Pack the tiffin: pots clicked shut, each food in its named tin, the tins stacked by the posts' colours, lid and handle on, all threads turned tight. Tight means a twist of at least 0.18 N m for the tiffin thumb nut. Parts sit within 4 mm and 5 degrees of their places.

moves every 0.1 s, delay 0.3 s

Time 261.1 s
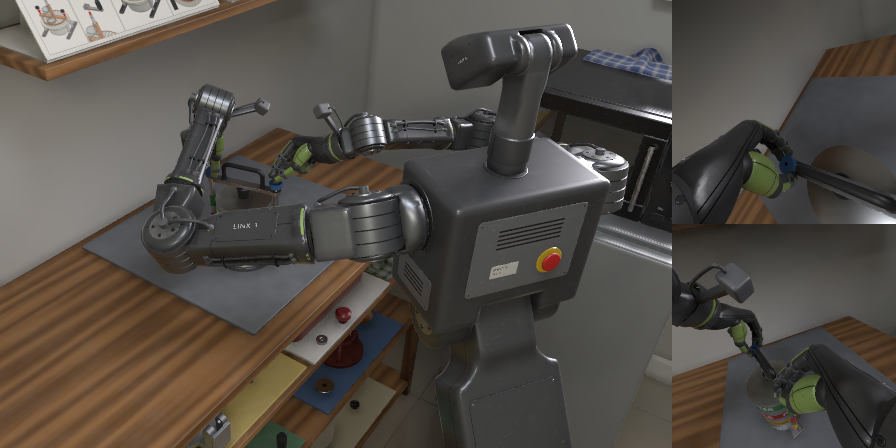C534 R481674552433570476466500594000t516541624i524550625m506547622r490542561l479541555e590656573 L445678565500600500542500409021t515471625i524435626m507435626r490460565l479461559e445659472

L501499500500517500500t503472489i498515495m500512495r500500497
L501498500500517500500r500500497l501499498
L501498500500518500500l500500498
L502499500500518500500t500470487i497517494m500513494r500500497l500500498
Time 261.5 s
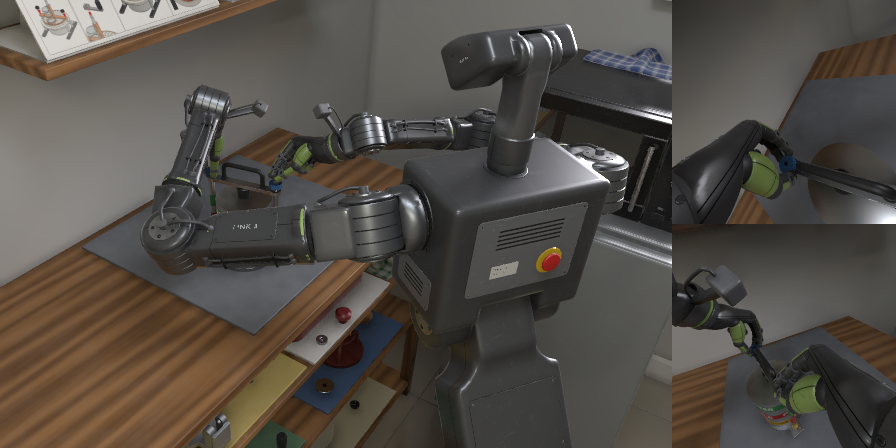C534 R481675552433570476466500594000t516541624i524550625m506547622r490542561l479541555e590656573 L445679565500600500529500404017t517469624i524437625m506437625r490460563l479461557e445659471

L502499500500517500500t498467485i496519493m500514494l500500498
L503499500500518500500r500499497l500499498
L503498499500518500500t495468485m500513494l500499498
L503499499500518500500m500512494l500499498e500497505
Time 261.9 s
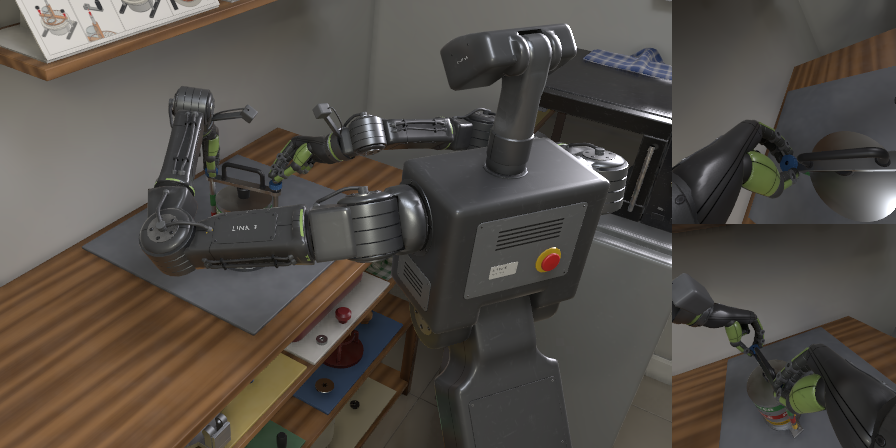C534 R481675552433570476466500594000t516541624i524550625m506546622r490542561l479541555e590656573 L445679565500600500504500400016t521468624i525436625m506438624r490460559l479460554e445659471

L503499499500518500500t492469485i497521492r500499499
L504499498500517500500
L504498498499512500500t488470486r499499499l500499499
hold
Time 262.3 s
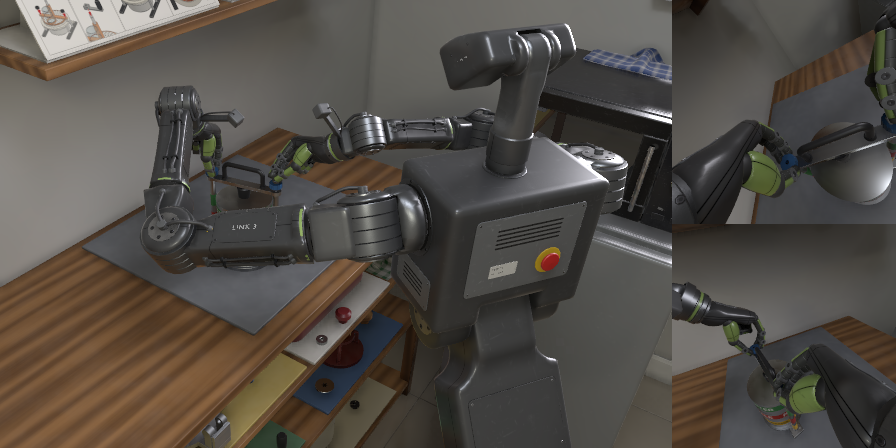C534 R481675552433570476466500594000t516541624i524550625m506546622r490542561l479541555e590656573 L444679565500600501478501402015t525467623i523435626m505439624r490459557l478459552e445658473

Lt485471486i498523491r499499499
hold
Lt490476490i499518494m500508496r500499500
L503499498t495492498i500506499m500503499
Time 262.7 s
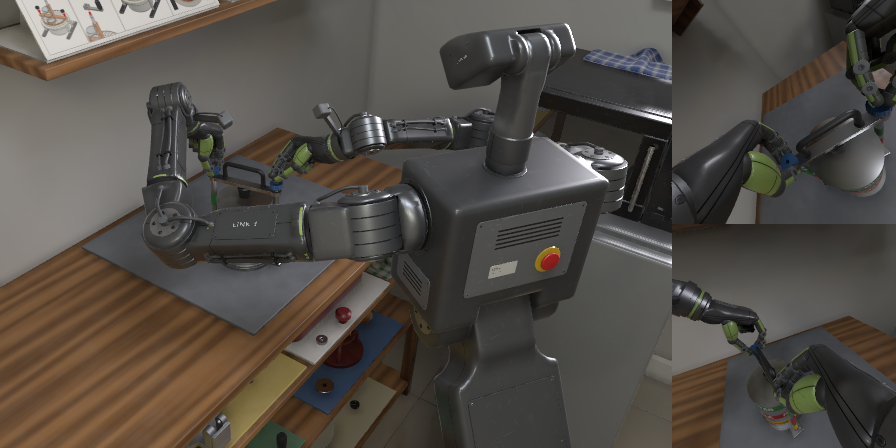C534 R481675552433570476466500594000t516541624i524550625m506545622r490542561l479541555e590656573 L445678565500600501466501406014t526466623i522434626m505440624r490458556l478458551e445658475

Lt500501500i500499500m500499500r500501500
Lt500503500i499497500m501497500r500501500
Lt499505500i499496500m501494500
Lt494509501i500496499m501492500r500500503l500502504
Lt492507501i501497499m501492501r500501504l500501503
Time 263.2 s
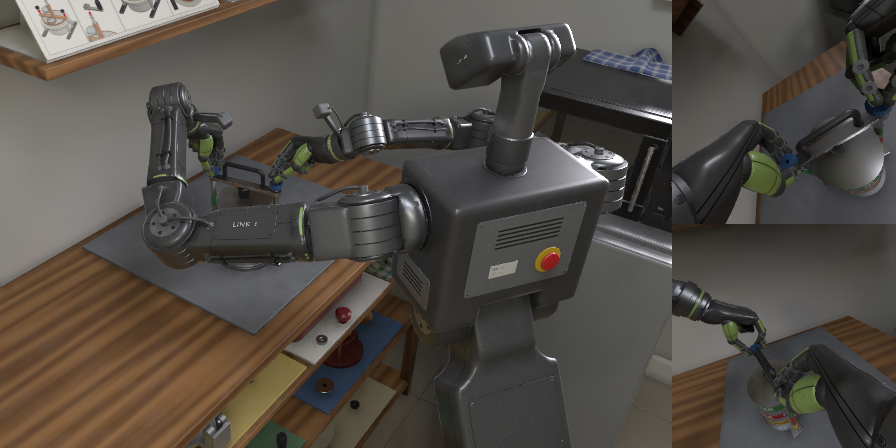C534 R481675552433570476466500594000t516541624i524550625m506546622r490542561l479541555e590656573 L444678565500600501466501406017t527467623i523432626m504439624r490458556l478458551e445658475

Lt492505501i501501500m502494501r500501507l501502506
Lt494502501m501498501l501500503
Lt496501500i501503500m501501500r500500504l500500503
Lm500502500r500500502l500500502
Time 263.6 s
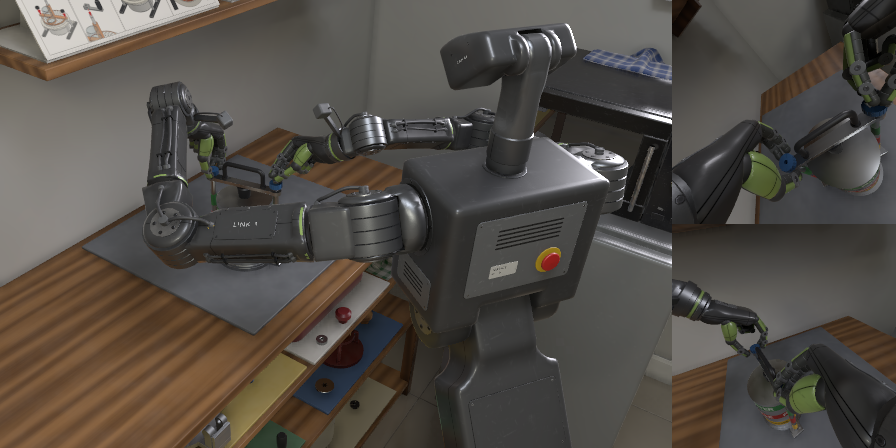C534 R481674552433570476466500594000t516541624i524550625m506547622r490542561l479541555e590656573 L445678565500600500465500406031t520475624i523427625m505430625r490459559l478460554e445658475

Lr500500502
Lr500500502
Ll501500501
L503499501
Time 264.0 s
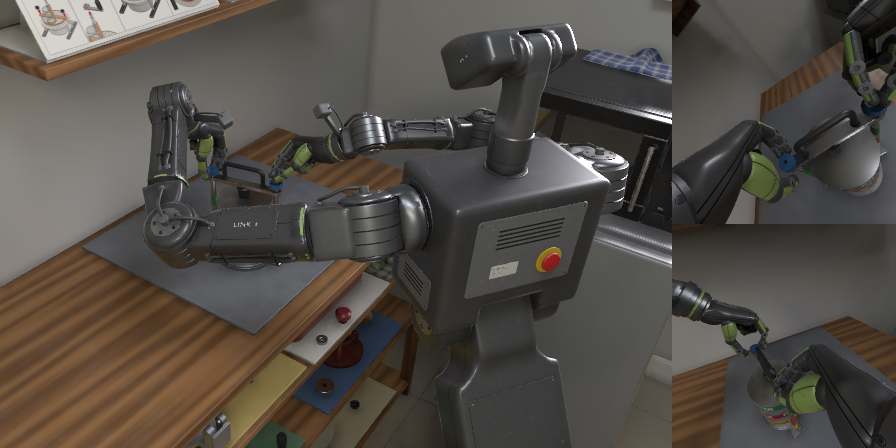C534 R481675552433570476466500594000t516541624i524550625m506546622r490542561l479541555e590656573 L445678565500600500465500406031t515476624i524430625m506430625r490460565l478460558e445658475

L504499502500496500500
L503499502500478500500l500501501
L502499500500459500500t500496500i500505500m500505500
L502499499500450500500
L502499500501451500500t500496500i500505500m500505500
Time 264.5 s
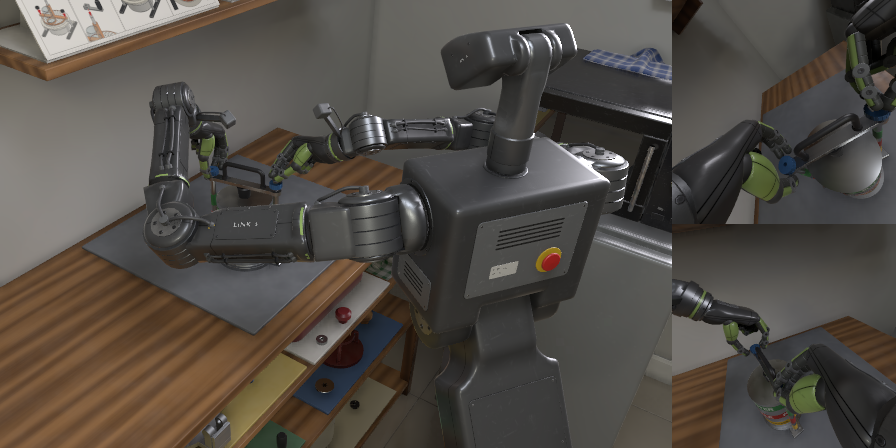C534 R481675552433570476466500594000t516541624i524550625m506546622r490542561l479541555e590656573 L446679566500600500479500402031t515476624i524430625m506430625r490460566l479461559e445658474

L501498500501469500500t500496500i500505500m500501500
Rm500502502 L501499500500489500500i500505500
Lt500499500i500501500
L501499499500501500500t501488497i498506498m499508497r500500499l500499499
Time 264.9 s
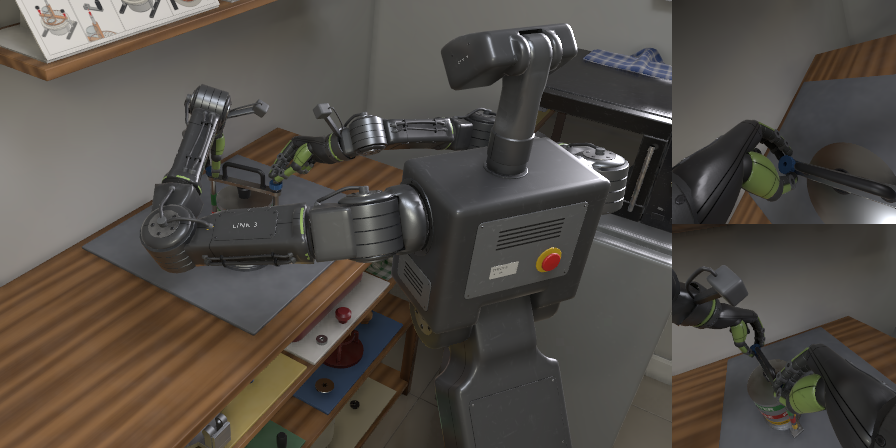C534 R481675552433570476466500594000t516541624i524550625m506547622r490542561l479541555e590656573 L446679566500600500540500409022t515472624i524436626m507434626r490460566l479461560e445658473

L501499499500507500500t502476491i497512495m499514494r500500497l501500497
L501499500500514500500t502476491i498513495
L500498499500517500500t502476490i498513495m500513494r500500497l501499497
L500498499500517500500t500473489i498514495m500514494r500500497l501499497
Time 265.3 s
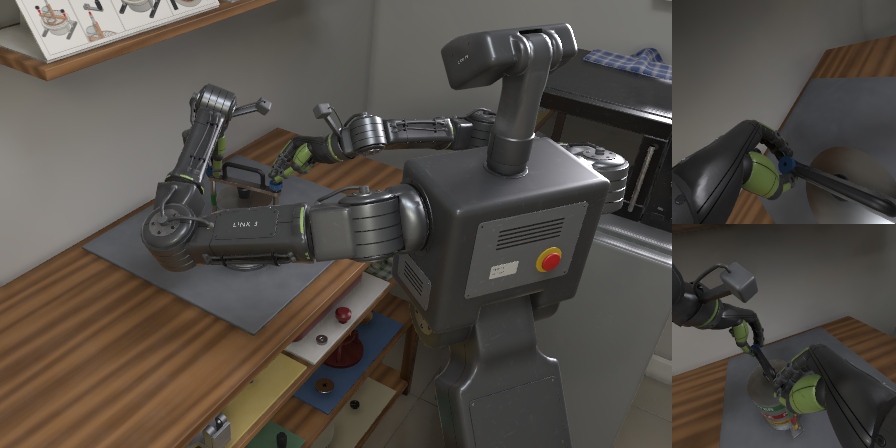C534 R481675552433570476466500594000t516541624i524550625m506546622r490542561l479541555e590656573 L446679566500600500538500408018t516470624i523438625m506435625r490460565l479461559e445658473

L501498500500517501500t499470487i497516494m500516493
L501498500500518501500t498469486i497517493r500500497l500500498
L502498500500518500500t497469486i497518493l500500498
L502498500500518499500t496469486r500499497l500500498
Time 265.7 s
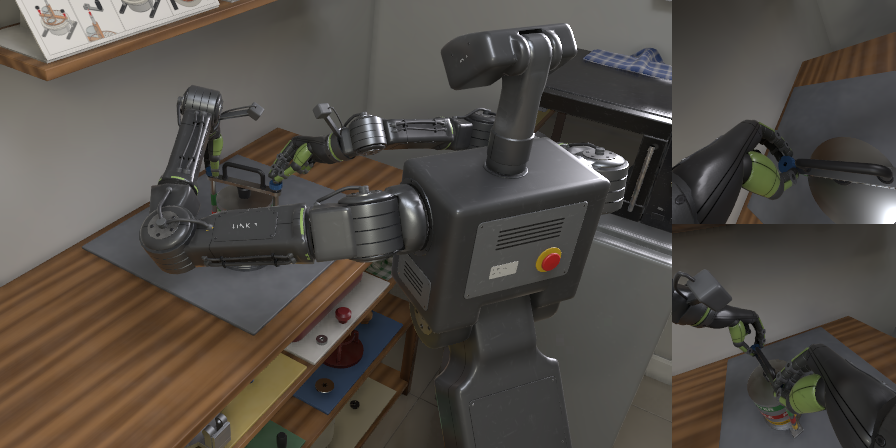C534 R481675552433570476466500594000t516541624i524550625m506546622r490542561l479541555e590656573 L446679566500600500511500401016t520469624i523438625m506437624r490460561l479460555e445658471

L503498499500518500500
L503499499500518500500t493469486r500499498l500499498
L502499499500518500500
L500498499500516500500t492470486i498516494r500499498
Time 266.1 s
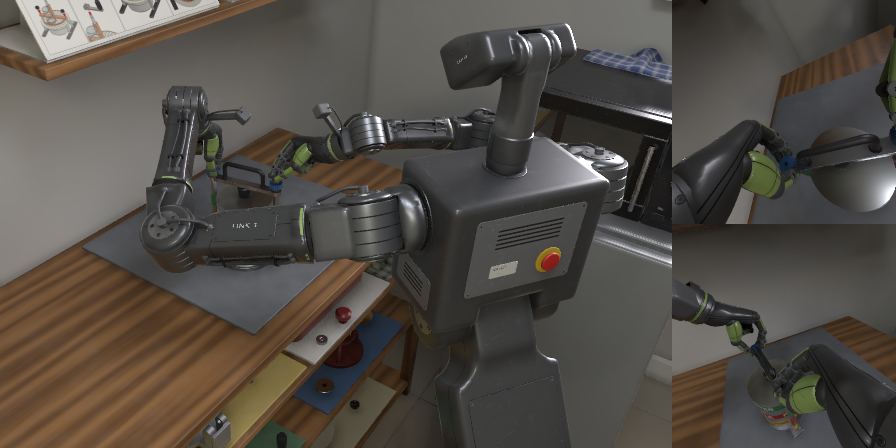C534 R481675552433570476466500594000t516541624i524550625m506546622r490542561l479541555e590656573 L446679566500600500487500401016t522468623i523438625m506438624r490459558l479460553e445658473

L499498499500510500500
Lt490471486i499514494r499499499l500499500
hold
hold
